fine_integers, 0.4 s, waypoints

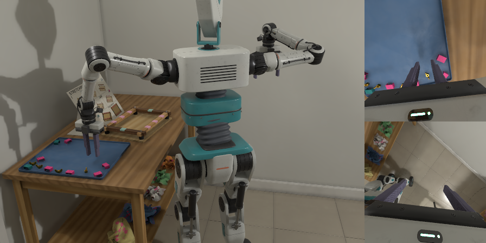R 310 -429 1077, 0 0 -100, 0 -100 0, 128. L 111 577 830, 1 0 -100, -55 -83 -1, 38. Base. Camera -1529 538 1623, 90 -23 -38, -25 -97 -3
31023,-42907,107671,-31411,-1,1,12800,11108,57674,83039,-30046,9045,-119,3833,0,0,0

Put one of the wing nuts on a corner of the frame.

31023,-42907,107679,-31415,0,0,12800,5646,61118,81580,-31088,4221,-79,3833,-10,-2,1
